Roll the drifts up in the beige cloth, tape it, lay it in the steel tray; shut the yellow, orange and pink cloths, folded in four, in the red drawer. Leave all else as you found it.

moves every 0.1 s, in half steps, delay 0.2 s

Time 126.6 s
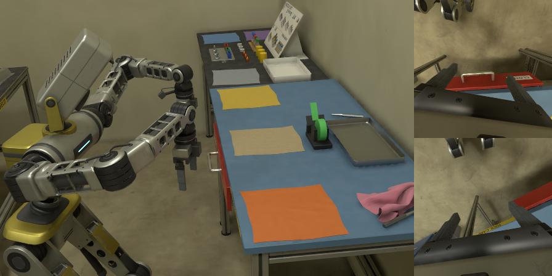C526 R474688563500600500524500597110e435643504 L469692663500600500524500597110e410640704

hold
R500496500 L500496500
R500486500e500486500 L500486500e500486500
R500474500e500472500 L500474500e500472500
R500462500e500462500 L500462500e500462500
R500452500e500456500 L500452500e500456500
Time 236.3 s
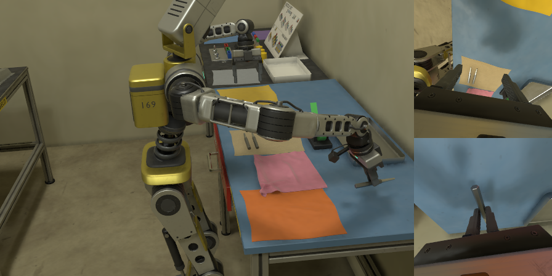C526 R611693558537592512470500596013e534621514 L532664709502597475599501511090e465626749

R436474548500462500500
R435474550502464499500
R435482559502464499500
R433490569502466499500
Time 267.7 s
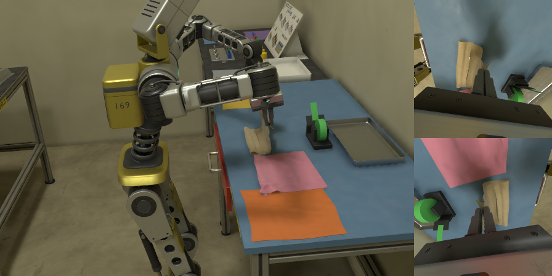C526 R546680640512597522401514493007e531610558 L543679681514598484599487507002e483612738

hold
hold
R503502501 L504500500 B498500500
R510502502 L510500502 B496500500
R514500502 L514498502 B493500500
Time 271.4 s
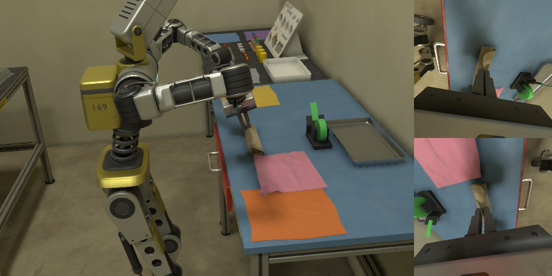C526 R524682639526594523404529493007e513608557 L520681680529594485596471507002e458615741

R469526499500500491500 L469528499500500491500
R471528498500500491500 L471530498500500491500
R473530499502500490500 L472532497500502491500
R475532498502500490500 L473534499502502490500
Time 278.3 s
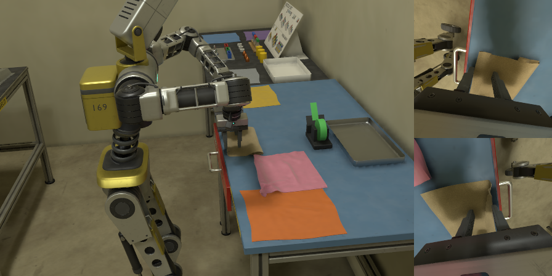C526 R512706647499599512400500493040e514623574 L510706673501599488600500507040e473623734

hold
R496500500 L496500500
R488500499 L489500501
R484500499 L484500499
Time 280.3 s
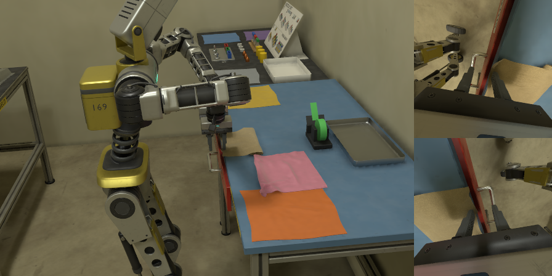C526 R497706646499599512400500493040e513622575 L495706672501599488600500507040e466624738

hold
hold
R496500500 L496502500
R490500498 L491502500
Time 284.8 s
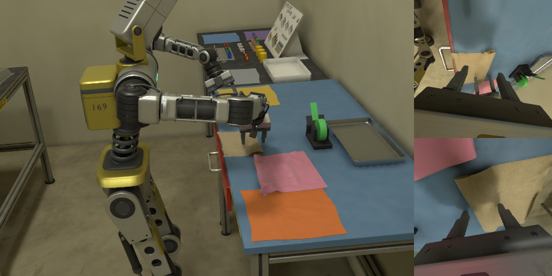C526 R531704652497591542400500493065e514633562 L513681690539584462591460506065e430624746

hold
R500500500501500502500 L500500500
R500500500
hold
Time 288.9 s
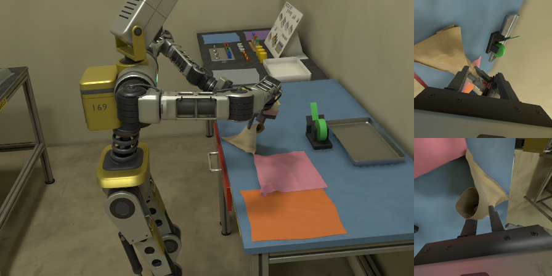C526 R532688650476588541403476493025e515629563 L524674666580548464552415503062e445626745

R505492478500500513494 L503508468502500475500
R505492478500500513500 L502510466501500473500
R505492478500500513494 L502510466501500473500
R505496478500500513500 L502510466502500475500
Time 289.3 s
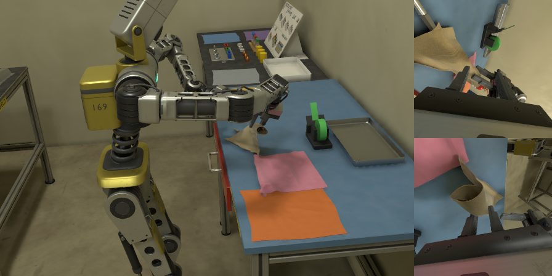C526 R533685645467585540406466493019e514630562 L525677658588531464534406502059e457635741

R505498482498500510496 L502506475502500481500
L501504488
R500498500500498500497
R498500501500500500500
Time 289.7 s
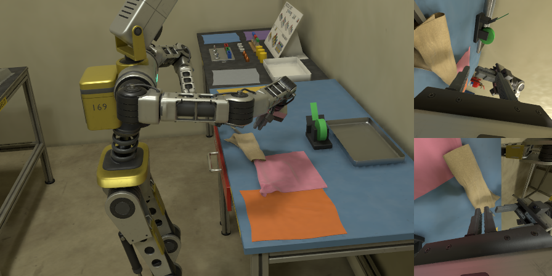C526 R535684641460582540409459494008e514631561 L525679652592517465519402501059e463642737

R500500500
hold
R500500500500500500507
R499500494501500497500 L499502507499500507500
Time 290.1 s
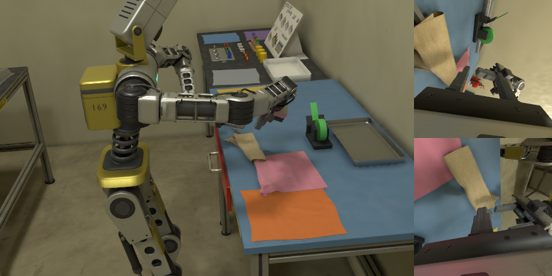C526 R534684641460582540409459494000e514631561 L525679652592517465519402501059e463642737

R500500487502500495508 L500502518497502517500
R501500479503500492500 L497502528497504528500
R501500473504502489507 L496502533496504535500
R502500471505502487500 L495504536495504537500
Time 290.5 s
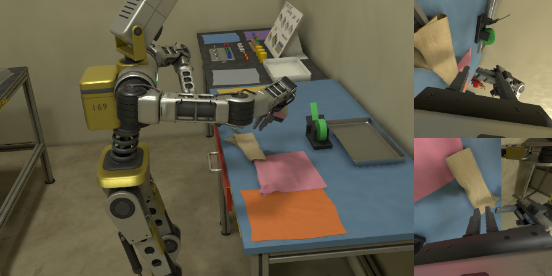C526 R535684640462583541408461493012e514630557 L525679654590524463527404502059e458637740

R502500471506502489507 L495504537495504537500
R500500471506500489500 L494502538495504537500
R500500471504500489508 L494502538495504537500
R501500473504500489500 L494502534495502536500
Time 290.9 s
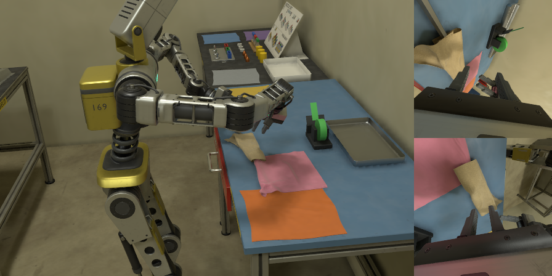C526 R535684633470584544405470493026e513630547 L524680662579546460552415504059e448628744

R502500475504502489500 L495502531496502533500
R502500477504502489507 L494504529496502533500
R502500477505500491500e493490470 L494504529496502533500
R500502476505500491504e488494466 L491506528496504533500e493490499
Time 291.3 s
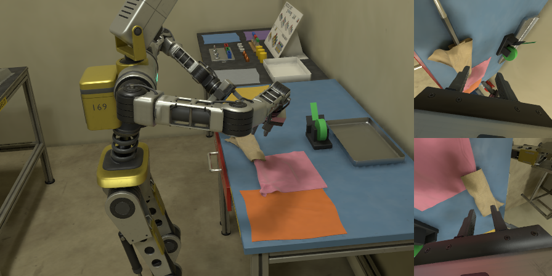C526 R535684628477585547403478493041e511630539 L523680670565563456571430505059e442623745

R500508471504500489500e486502465 L490514527494504534500e501492497
R499514470504500489505e486504465 L492522526493502536500
R499522470505500491500 L492528526492502539500
R499518470507502490504 L493526528492502539500
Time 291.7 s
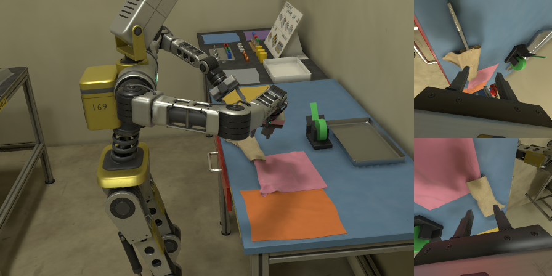C526 R535684623483585550401485493045e509629533 L521681675550573453584447506059e441622745

R499518470507500490500 L490526527493502536500
R499518470507500490504 L490526527493502536500
R500516471507500490500 L492524526492502535500e536494492
R499516474505500491500 L493520523493502532500e533490491
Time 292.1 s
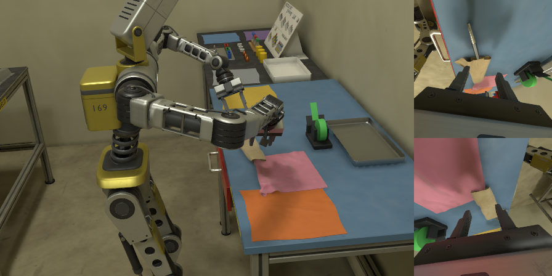C526 R535689616490584554401493493058e504632523 L519688681524581447597476507059e447622744

R499512478504500494500 L495516518496500524500
R500510485503502496500 L497512512498500519500
R501504493501500497500 L499506507
R499502498499500498503
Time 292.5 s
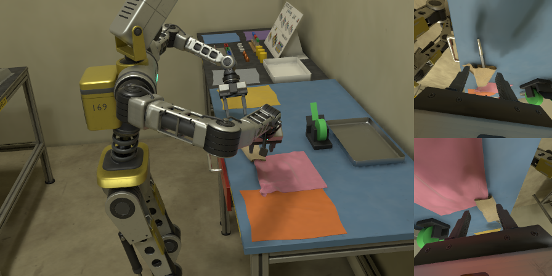C526 R535692611495582557400499493058e501633519 L518691686508582443600495507059e452620743

L498500501500500500500
hold
L500500500
hold
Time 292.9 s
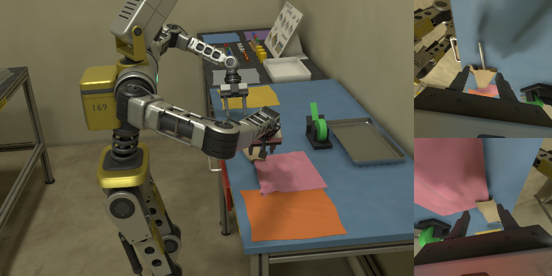C526 R535692610496582557400500493061e501633518 L518692687504582443600500507059e454620743

hold
L506508493494500501505
L510518484487500500510
L516526477481500498500
L519528475477500498505
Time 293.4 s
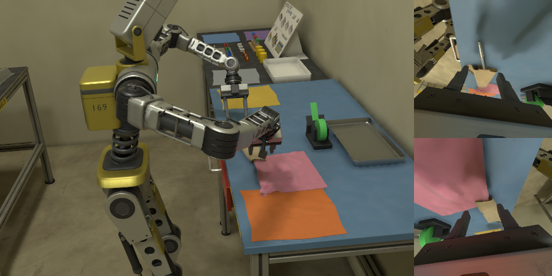C526 R535692610496582557400500493061e501633518 L519693686504580440600500507069e454621743

L519530474475500498500
L519528475475500498500
L517524479479500497500
L512518483486498498500
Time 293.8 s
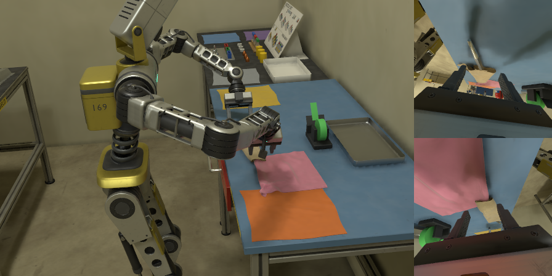C526 R535692610496582557400500493061e501633518 L523699680505569428600500507074e460626741

L505510491493498499500
L501502497497500499503
hold
hold
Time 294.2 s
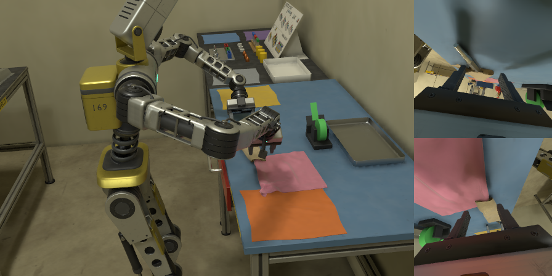C526 R535692610496582557400500493061e501633518 L525703677506562421600500507074e463631739

hold
hold
L496496506508498503494
L491494513517494503486
L487492519526492503500
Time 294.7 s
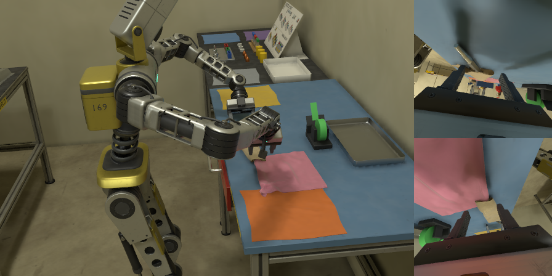C526 R535692610496582557400500493061e501633518 L524702678506563423600500507077e463630739

L485490525531490505491
L483488526533488504500
L483490526533488504493
L483492526534490506500
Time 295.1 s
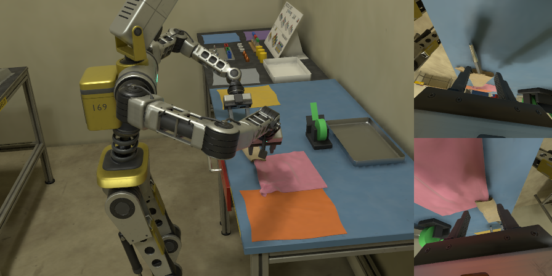C526 R535692610496582557400500493061e501633518 L521700683509578439599501515054e458624741

L483494526534490506493e489490505
L484502523534488506500
L483510521533488509493
L485512520534488511500
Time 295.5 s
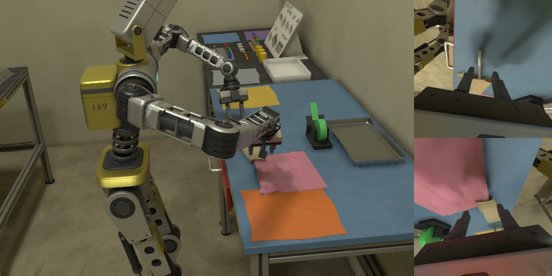C526 R535692610496582557400500493061e501633518 L518699688509591460597500523040e455621742

L485510520531488510494e515498495
L487508519530488508500
L486508518528490507500
L490506511520492506500
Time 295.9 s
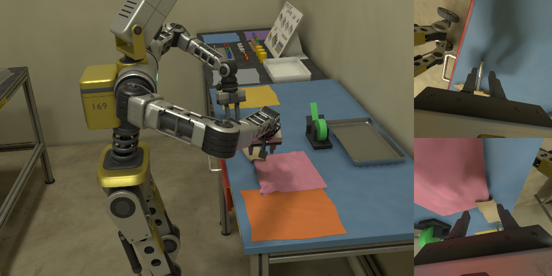C526 R535692610496582557400500493061e501633518 L514701692505598483595501532027e458619741

L493504508513494505500
L496502506508498503500
L499500503503500501497
hold
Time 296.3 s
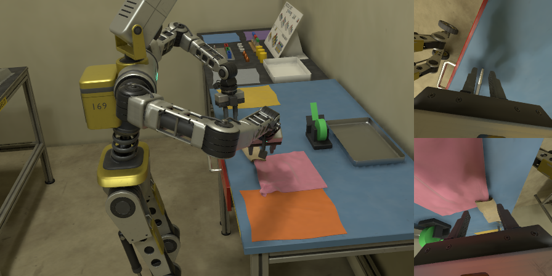C526 R535692610496582557400500493061e501633518 L513702694502600495593500536027e461619740

L500500500
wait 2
Re498510496 L500508500e498514501
L497518499
L497520499
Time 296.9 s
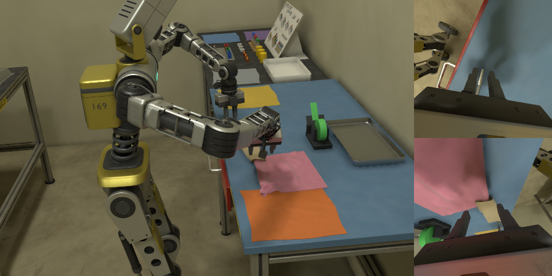C526 R535692610496582557400500493061e501633518 L513702694502600495593500536024e461620740

L500518500
hold
L500504500
hold
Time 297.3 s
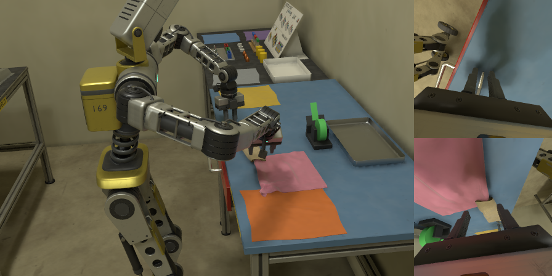C526 R535692610496582557400500493061e500634518 L512707694502600495593500536024e462622740

hold
L500500500500500500492
hold
hold
hold
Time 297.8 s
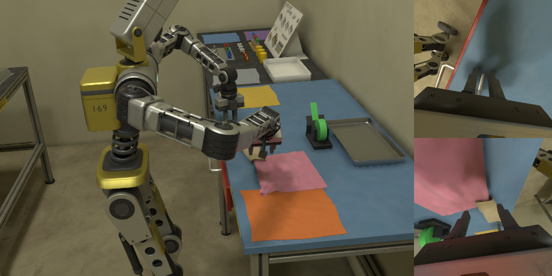C526 R535692610496582557400500493061e501634518 L512707694502600495593500536016e462622740

L500500500500500500493
hold
hold
hold
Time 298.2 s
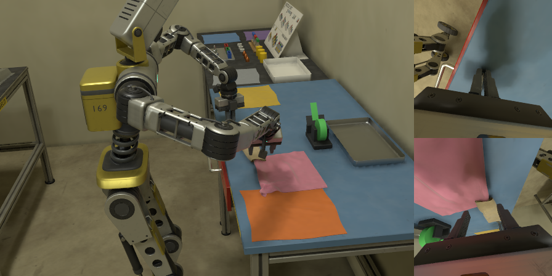C526 R535692610496582557400500493061e501634518 L512707694502600495593500536007e462622740

L500500500500500500495
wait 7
L505500496500504500500
L510500493500506500500
L515498489500510500500
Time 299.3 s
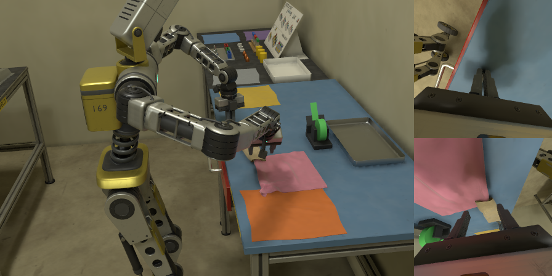C526 R535692610496582557400500493061e501634518 L512707694502600495593500536006e462621740

L517498485500512500500
L516500482500512500500
L515500480500510500500
L514500478500510500500
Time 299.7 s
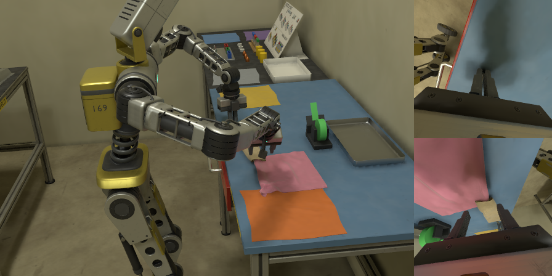C526 R535692610496582557400500493061e501634518 L516706692502600495596500528006e467621737

L514500478500508500500
L511500477
L509500476500502500500
L507500477500502500500
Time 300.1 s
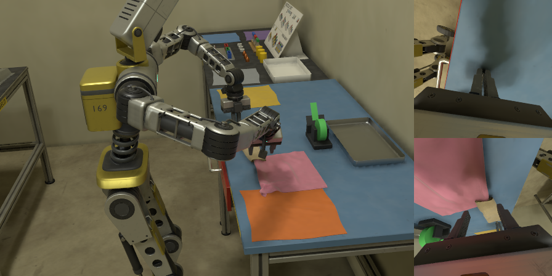C526 R535692610496582557400500493061e501634518 L519707687501600495598500522006e471621735

L504500480
L503500483
L503500488e510492493
hold
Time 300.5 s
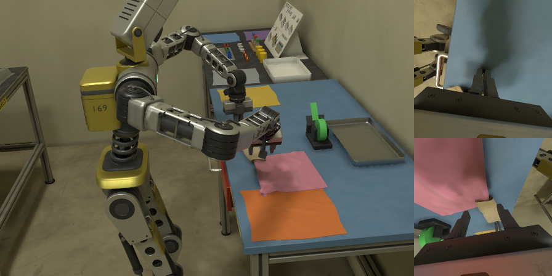C526 R535692610496582557400500493061e501634518 L520707682501600495598500521006e475621733

hold
hold
hold
L505500496500502500500
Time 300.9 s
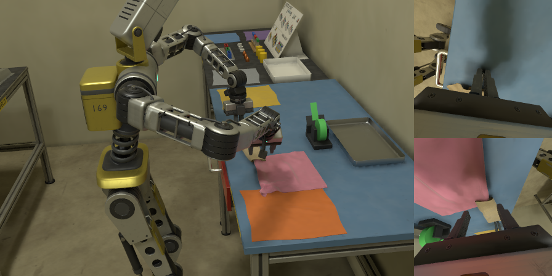C526 R535692610496582557400500493061e501634518 L520707681501600495598500521006e476620732

L507500492500506500500
L510500489500506500500
L511500486500506500500
L512500483500508500500
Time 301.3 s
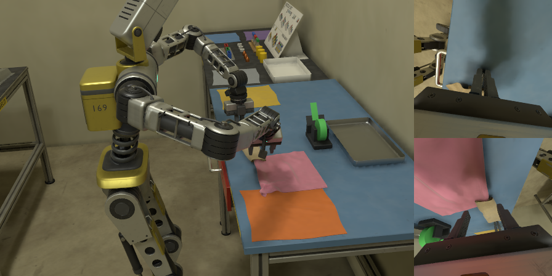C526 R535692610496582557400500493061e501634518 L521707680501600495598500519006e477621731

L512500483500508500500
L512500483500508500500
L512500483500508500500
L509500487500506500500
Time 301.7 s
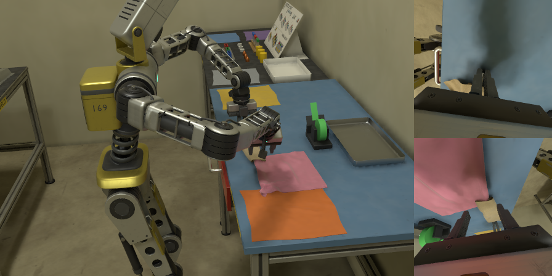C526 R535692610496582557400500493061e501634518 L524706677500600495599500513006e481621728

L507500492500504500500
L505500496
hold
hold
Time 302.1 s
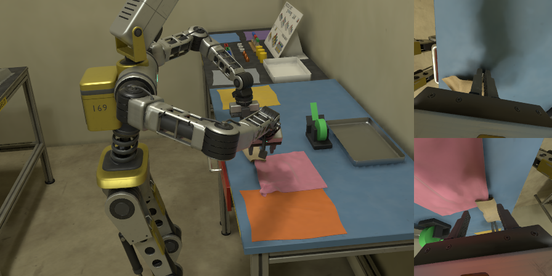C526 R535692610496582557400500493061e501634518 L526707675500600495600500509006e483621726

hold
hold
L500500500500500500510
hold
hold
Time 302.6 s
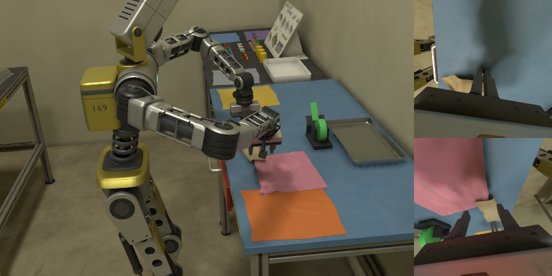C526 R535692610496582557400500493061e501634518 L526707674500600495600500509006e483621726

hold
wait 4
L500500509495500498500
L498498519488500497500
R500500500 L498498523486500498500
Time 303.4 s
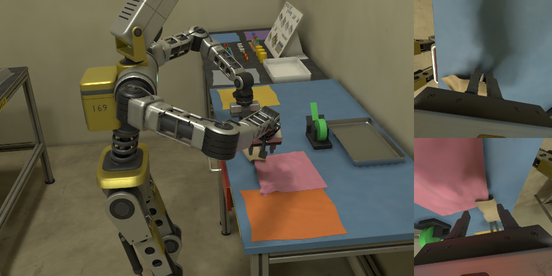C526 R535692610496582557400500493061e501634518 L526707674500600495600500509016e483621726

L499498521487502500500
L500500513
hold
hold
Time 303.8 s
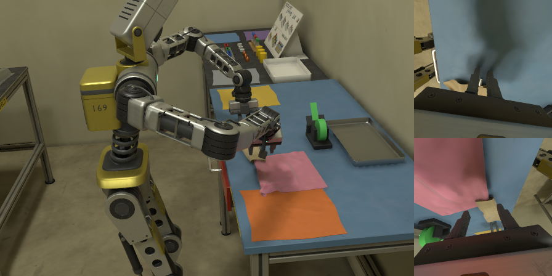C526 R535692610496582557400500493061e500634518 L525706679501599485600500508016e476622732

hold
L500500500498498501484
hold
L500500500500500500500
hold
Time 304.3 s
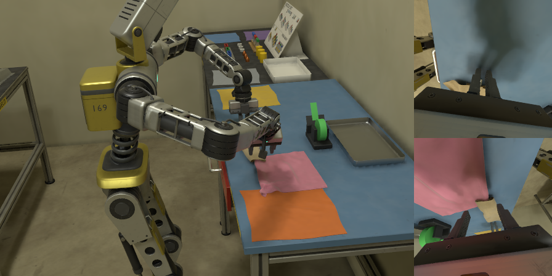C526 R535692610496582557400500493061e500634518 L525706679501599484600500509000e476623732

hold
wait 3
L500500496
L501500488
L501500484
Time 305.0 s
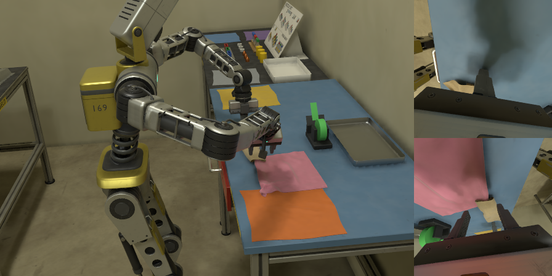C526 R535692610496582557400500493061e500634518 L525706679501599484600500509000e476623732

L500500482
L502500481
L501500479
L501500479
